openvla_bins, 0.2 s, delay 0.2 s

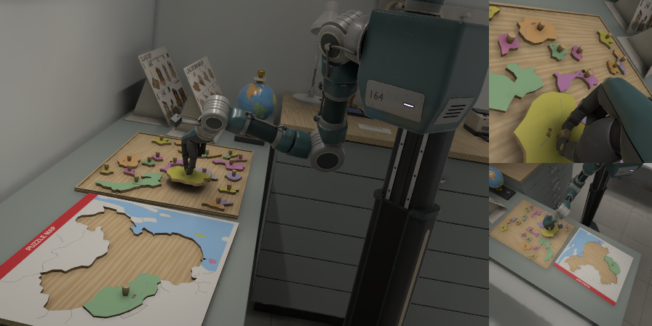R -162 14 1392, -14 93 34, -45 -37 81, 2, tips 15 33 124, 16 57 126, 7 44 65, -10 41 58, -22 41 52. Base. Camera 564, 14 -93 -33

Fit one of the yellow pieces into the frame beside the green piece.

118 136 99 133 98 117 0 128 128 128 128 128 128 128 128 128 128 128 128 128 128 128 128 128 128
